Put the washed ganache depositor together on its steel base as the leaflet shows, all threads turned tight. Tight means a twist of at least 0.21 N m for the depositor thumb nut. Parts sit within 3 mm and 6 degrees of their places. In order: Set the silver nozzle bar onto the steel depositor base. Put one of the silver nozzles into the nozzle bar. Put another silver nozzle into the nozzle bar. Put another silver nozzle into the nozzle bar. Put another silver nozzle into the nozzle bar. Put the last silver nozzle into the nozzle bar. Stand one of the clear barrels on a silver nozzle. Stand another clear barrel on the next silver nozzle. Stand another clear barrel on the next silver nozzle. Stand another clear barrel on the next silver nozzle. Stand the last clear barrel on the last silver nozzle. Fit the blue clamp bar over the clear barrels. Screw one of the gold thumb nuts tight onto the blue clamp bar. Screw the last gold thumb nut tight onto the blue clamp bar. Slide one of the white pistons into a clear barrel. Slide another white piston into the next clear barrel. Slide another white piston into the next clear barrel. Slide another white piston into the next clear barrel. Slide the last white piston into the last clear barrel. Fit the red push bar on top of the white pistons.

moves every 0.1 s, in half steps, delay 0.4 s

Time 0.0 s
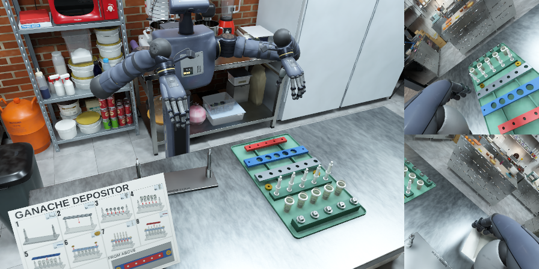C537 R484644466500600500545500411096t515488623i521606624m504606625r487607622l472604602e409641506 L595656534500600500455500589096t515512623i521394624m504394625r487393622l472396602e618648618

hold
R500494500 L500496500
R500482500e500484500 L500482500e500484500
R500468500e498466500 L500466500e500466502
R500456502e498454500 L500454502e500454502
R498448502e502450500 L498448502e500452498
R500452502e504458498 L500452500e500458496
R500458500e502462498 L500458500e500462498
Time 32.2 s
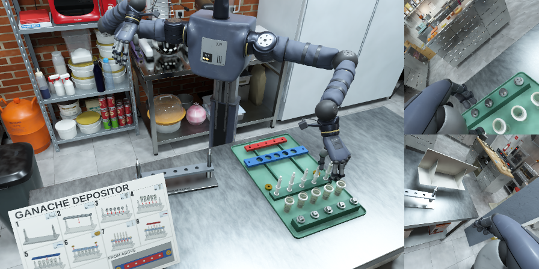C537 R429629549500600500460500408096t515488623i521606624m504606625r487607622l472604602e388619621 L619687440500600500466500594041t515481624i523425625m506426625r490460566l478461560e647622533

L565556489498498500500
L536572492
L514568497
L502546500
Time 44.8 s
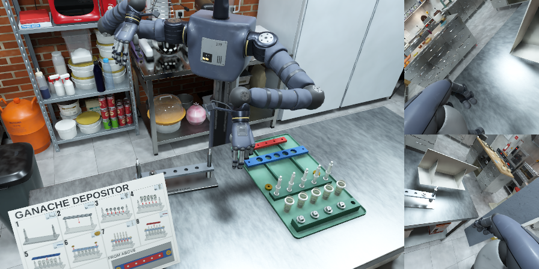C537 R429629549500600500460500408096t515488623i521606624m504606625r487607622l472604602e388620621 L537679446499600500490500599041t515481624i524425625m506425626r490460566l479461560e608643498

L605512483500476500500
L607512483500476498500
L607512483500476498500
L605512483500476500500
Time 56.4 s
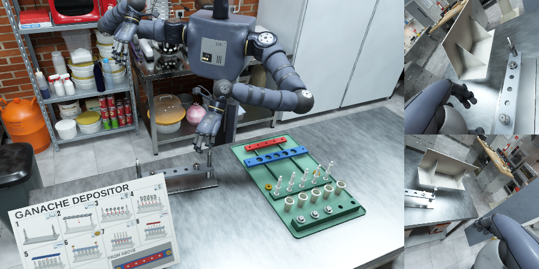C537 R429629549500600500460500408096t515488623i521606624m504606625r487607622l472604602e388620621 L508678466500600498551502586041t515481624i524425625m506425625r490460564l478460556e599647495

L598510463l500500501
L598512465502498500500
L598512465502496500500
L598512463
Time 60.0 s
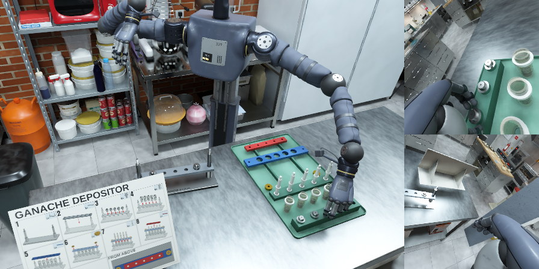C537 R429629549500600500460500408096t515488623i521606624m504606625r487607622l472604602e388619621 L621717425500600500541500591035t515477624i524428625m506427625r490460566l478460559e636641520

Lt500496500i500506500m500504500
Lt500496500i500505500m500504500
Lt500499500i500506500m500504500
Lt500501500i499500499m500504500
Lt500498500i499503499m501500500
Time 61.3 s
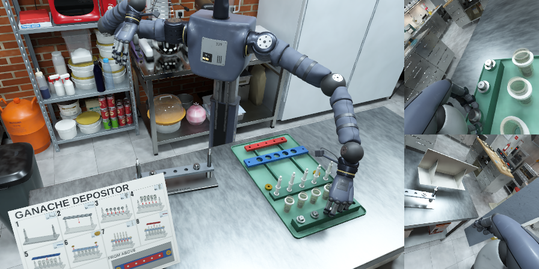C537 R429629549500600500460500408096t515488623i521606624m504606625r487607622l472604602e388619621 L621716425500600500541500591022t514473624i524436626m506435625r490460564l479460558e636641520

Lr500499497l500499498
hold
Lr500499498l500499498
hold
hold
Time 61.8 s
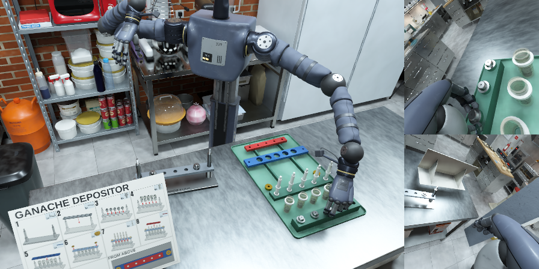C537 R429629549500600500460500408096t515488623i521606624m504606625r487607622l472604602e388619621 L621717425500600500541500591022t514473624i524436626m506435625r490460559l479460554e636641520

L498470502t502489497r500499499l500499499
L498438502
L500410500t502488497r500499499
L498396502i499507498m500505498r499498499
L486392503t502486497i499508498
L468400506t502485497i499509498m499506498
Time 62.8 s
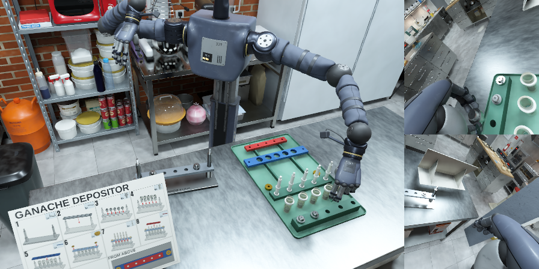C537 R429629549500600500460500408096t515488623i521606624m504606625r487607622l472604602e388619621 L619693425500600500541500591022t515473624i524436626m506435625r490457556l478458551e641631523

L393486525e489504483
L393486525500498502500
L393486525502498502500
L395486525502496502500
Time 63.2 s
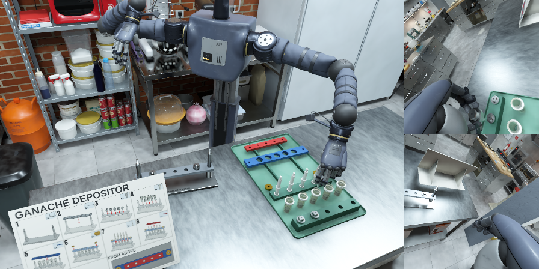C537 R429629549500600500460500408096t515488623i521606624m504606625r487607622l472604602e388619621 L602680429501600500539500592021t515472624i525436626m505436625r490457556l478458551e642628525

L395484525
L395486527500498500500
L395486527500498500500
L395486525500498500500e442516451
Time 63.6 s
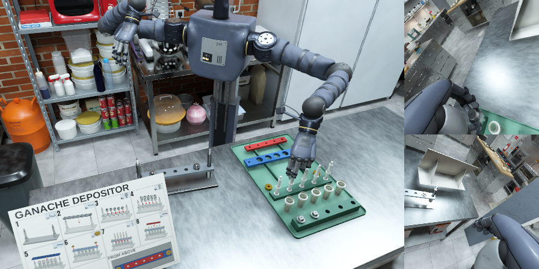C537 R429629549500600500460500408096t515488623i521606624m504606625r487607622l472604602e388619621 L579677435500600500537500593021t515472624i524436626m505436625r490457556l478458551e638631520

L393488525500496500500e432516449
L393490527e426516450
L395492527500498500500e422516454
L395490525500498500500e416512456
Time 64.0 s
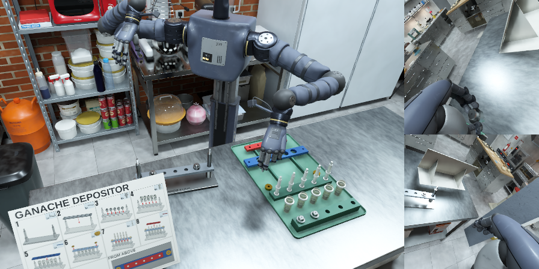C537 R429629549500600500460500408096t515488623i521606624m504606625r487607622l472604602e388619621 L555674440500600500535500594021t515472624i524436626m505436625r490457556l478458551e629636511

L395494527500498500500e410510460
L395494527500498500500e408508465
L393496527500496500500e405508471
L393496527e401506477
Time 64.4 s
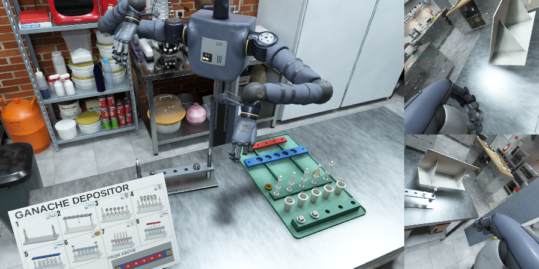C537 R429629549500600500460500408096t515488623i521606624m504606625r487607622l472604602e388619621 L532672446500600500533500594021t515472624i524436626m505436625r490457556l478458551e614639500

L395498527500498500500e399502483
L395498525500498500500e398498489
L395502527500496500500e396498497
L397506525e398500505
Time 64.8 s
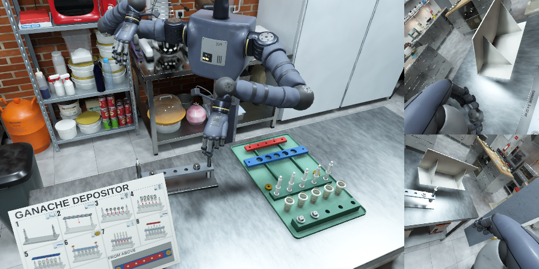C537 R429629549500600500460500408096t515488623i521606624m504606625r487607622l472604602e388619621 L508671452500600500531500595021t515472624i524436626m505436625r490457556l478458551e593641492

L409532524e413510512
L425560518498498500500e433522517
L457584512e463538518
L486596505e491544516
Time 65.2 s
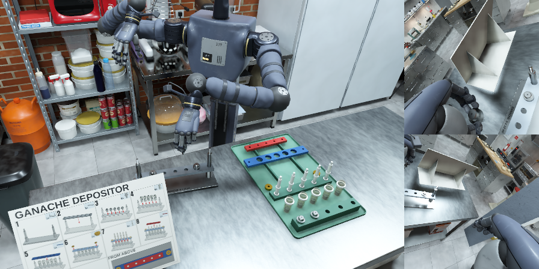C537 R429629549500600500460500408096t515488623i521606624m504606625r487607622l472604602e388619621 L485671457500600500528500596021t515472624i524436626m505436625r490457556l478458551e570641490

L500586500500500502500e505540512
L502564500e506530510
L502534500
L500512502
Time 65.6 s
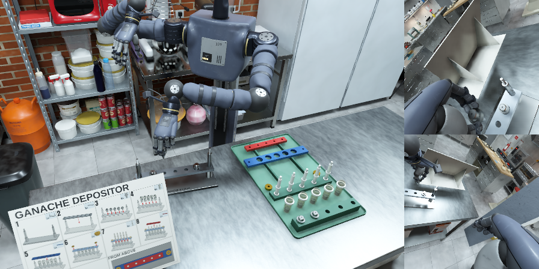C537 R428629549500600500460500408096t515488623i521606624m504606625r487607622l472604602e388619621 L468682461501600500527500596021t515472624i524436626m505436625r490457556l478458551e555645493

hold
hold
hold
hold
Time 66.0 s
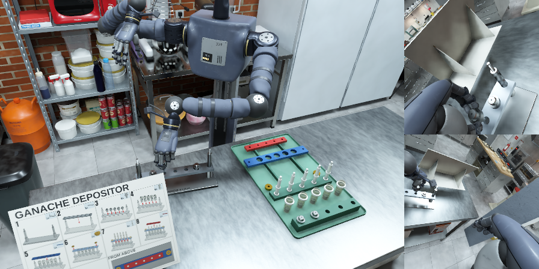C537 R429629549500600500460500408096t515488623i521606624m504606625r487607622l472604602e388619621 L468697461500600500527500596021t515472624i524436626m505436625r490457556l478458551e556652495

L502498500
hold
hold
L502502500498500502500
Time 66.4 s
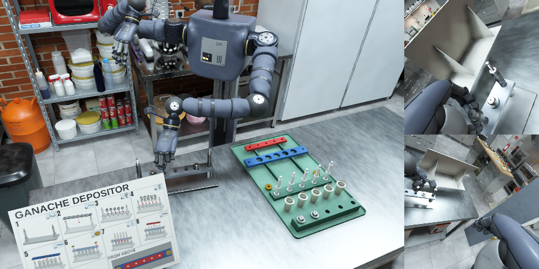C537 R429629549500600500460500408096t515488623i521606624m504606625r487607622l472604602e388619621 L468697461500600500527500596021t515472624i524436626m505436625r490457556l478458551e556652495

L502504500494500504500
L502508502496500504500
L502510500
L502512500
L500514500
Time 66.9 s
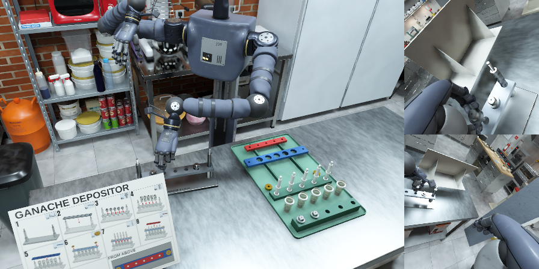C537 R429629549500600500460500408096t515488623i521606624m504606625r487607622l472604602e388619621 L468697461499600499527502596021t515472624i524436626m505436625r490457556l478458551e556652495

L500526500
L500536500
L500530500
L500516500
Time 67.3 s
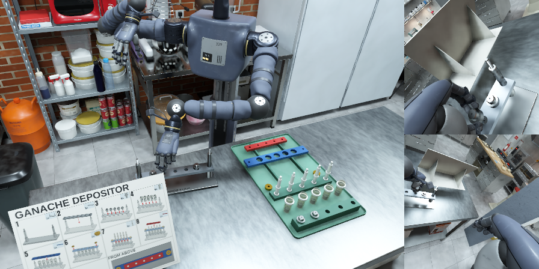C537 R429629549500600500460500408096t515488623i521606624m504606625r487607622l472604602e388619621 L468700461498600497527503596021t515472624i524436626m505436625r490457556l478458551e557654496

L500508502
hold
hold
hold
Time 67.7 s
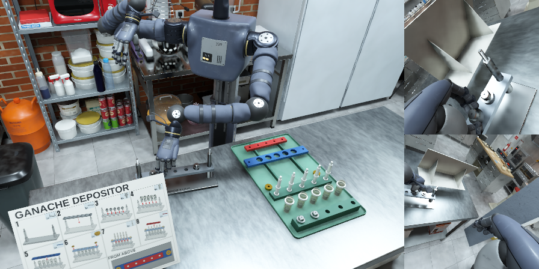C537 R429629549500600500460500408096t515488623i521606624m504606625r487607622l472604602e388619621 L468706461498600497527503596021t515472624i524436626m505436625r490457556l478458551e557657497

hold
Lt501493498i499505499m500503499
L502498500t501500500i500501500m500501500
L502496500t500501500i500498500m500498500
L500496500t500502500i500497500m500497500
L500494500t500503500i500496500m500496500
L500490500t500507500i500492500m500492500r500501502l500501501
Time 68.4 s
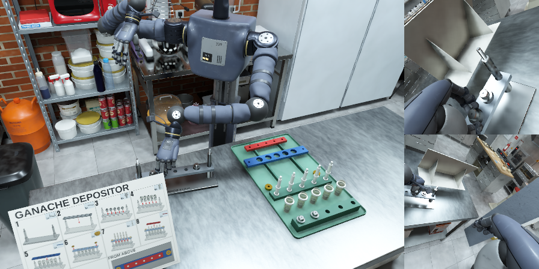C537 R429629549500600500460500408096t515488623i521606624m504606625r487607622l472604602e388619621 L468707461498600497527503596022t515472624i524435626m505436625r490457556l478458551e557657497

L500468500i500493499r501504504l501502505
L502440500m501495500r500501505l500501503e503470486
L504414498r500501503l501501505e503456480
L510402496r500499504l501501504e505454480
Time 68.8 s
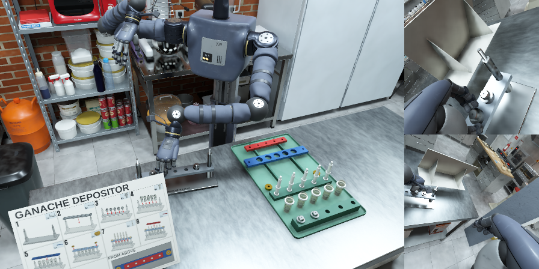C537 R429629549500600500460500408096t515488623i521606624m504606625r487607622l472604602e388619621 L468706461498600497527503596028t515475624i524432626m505433625r490457556l478458551e557657497

L530408491i499500500e525460481
L557422483500502498500r500499503l500500502e551468482
L583452474r500500502l500500501e575480486
L598480469502504500500e592490493
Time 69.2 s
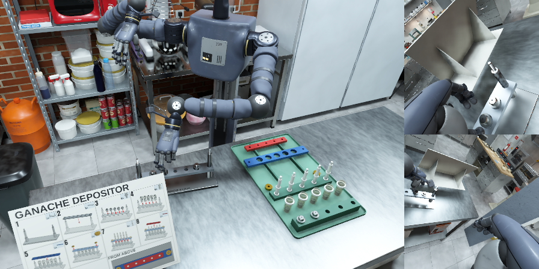C537 R429629549500600500460500408096t515488623i521606624m504606625r487607622l472604602e388619621 L469694461498600497527503596041t515481624i524425625m506426625r490459561l478460555e558651494

L604496467502504500500r500501501e600498501
L604500469r500501501e598496507
L604502469500502498500
L602502469500504498500
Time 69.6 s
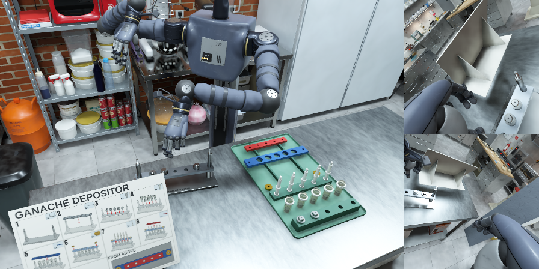C537 R429629549500600500460500408096t515488623i521606624m504606625r487607622l472604602e388619621 L480678458498600497528504596041t515481624i523425625m506425625r490459564l478461559e568644491

L604504469502504498500
L604506469
L604506469500502500500
L604508469500504500500e578480534
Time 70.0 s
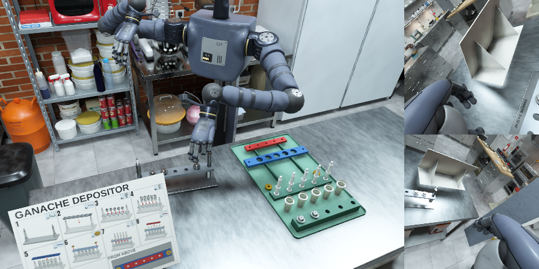C537 R429629549500600500460500408096t515488623i521606624m504606625r487607622l472604602e388619621 L503677451499600497530503595041t515481624i523425625m506425625r490460566l479461559e590644492

L602510469
L602510467502502500500
L604512469502504500500
L604514469
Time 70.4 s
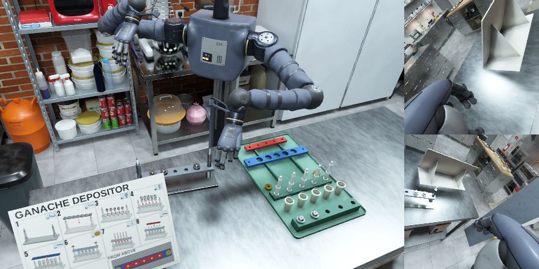C537 R429629549500600500460500408096t515488623i521606624m504606625r487607622l472604602e388619621 L526678444499600498532502595041t515481624i523425625m506425625r490460566l479461559e609642498

L604516469500502498500
L602516469
L602518469500504500500
L602516469
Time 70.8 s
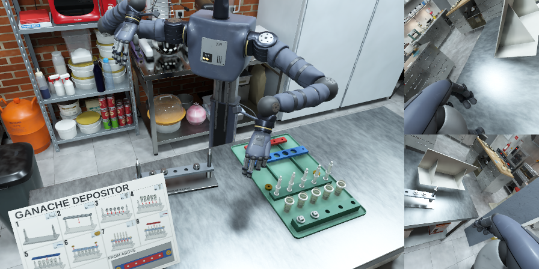C537 R429629549500600500460500408096t515488623i521606624m504606625r487607622l472604602e388619621 L549681437499600499535501594041t515481624i523425625m506425625r490460566l479461559e624638507

L602516469502502500500
L602516469502502500500
L602518469500504500500
L598522469e504496504
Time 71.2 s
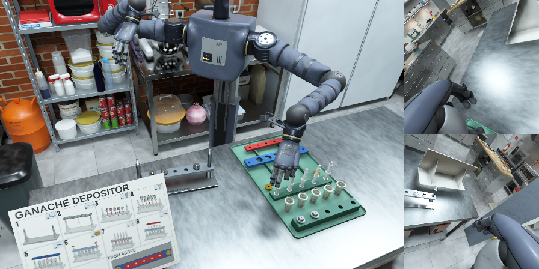C537 R429629549500600500460500408096t515488623i521606624m504606625r487607622l472604602e388619621 L572684430500600499537501593041t515481624i523425625m506425625r490460566l479461559e633635514

L577546476500502498500
L553568485
L526574493
L506560496
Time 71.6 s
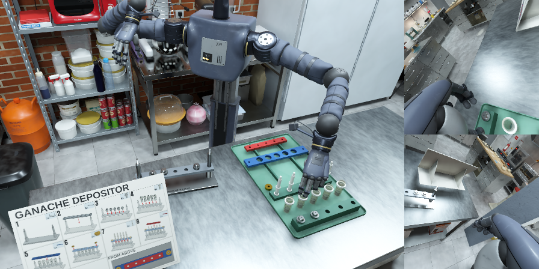C537 R429629549500600500460500408096t515488623i521606624m504606625r487607622l472604602e388619621 L594688423499600500539500592041t515481624i523425625m506425625r490460566l479461559e636634518

L498534500
L498510502
L500500502
hold
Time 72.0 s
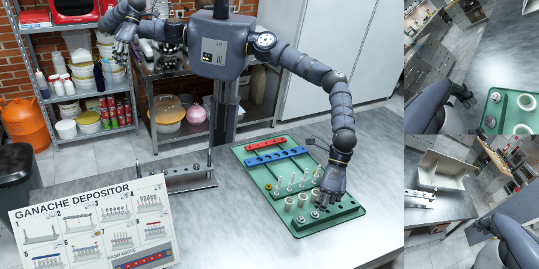C537 R429629549500600500460500408096t515488623i521606624m504606625r487607622l472604602e388619621 L607701419500600500540500592041t515481624i523425625m506425625r490460566l479461559e635637516

hold
hold
hold
L498500500
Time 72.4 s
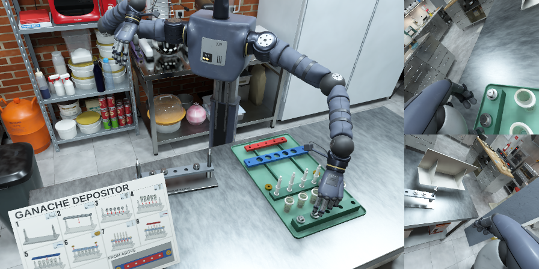C537 R429629549500600500460500408096t515488623i521606624m504606625r487607622l472604602e388619621 L607705419500600500540500592041t515481624i523425625m506425625r490460566l479461559e634639516

hold
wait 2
L500518500
L500538500
L500544500
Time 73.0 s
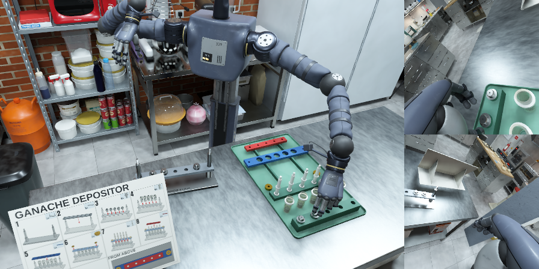C537 R429629549500600500460500408096t515488623i521606624m504606625r487607622l472604602e388619621 L606705419500600500540500592041t515481624i523425625m506425625r490460566l479461559e634639516

L500538500t500498500i500502500m500502500
L500530502t500495500i500501500
L500520500t500498500i500502500
Lt500496499m500502500
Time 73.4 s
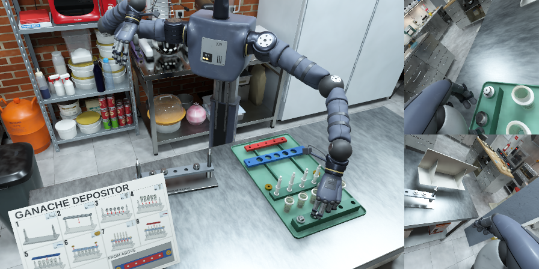C537 R429629549500600500460500408096t515488623i521606624m504606625r487607622l472604602e388619621 L606711419500600500540500592041t515481624i523425625m506425625r490460566l479461559e633641515

L500502500t500501500m500500501
Lm500499500
Lt500497500i500504500m500505500
hold
